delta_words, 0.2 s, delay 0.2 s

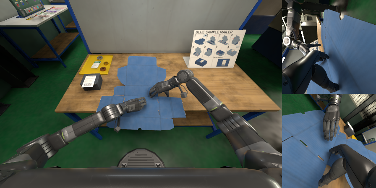R 128 548 408, -1 99 16, -100 0 -2, 96, tips 15 -12 123, 21 104 125, 4 107 125, -12 107 121, -28 104 102. L -36 562 353, 1 66 75, -100 3 -2, 96, tips 16 9 122, 21 -100 126, 4 -106 125, -13 -107 122, -28 -104 102. Base. Head 0 52. Camera 1428, 0 79 61, 100 0 0

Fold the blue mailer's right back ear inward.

R right 8 up 66 near 19 tipnear 1t500500500i500501500m500499500r500500500 L left 4 down 9 tipnear 1 tipleft 2 close 14t502500501i505509502m500500500 B500500500
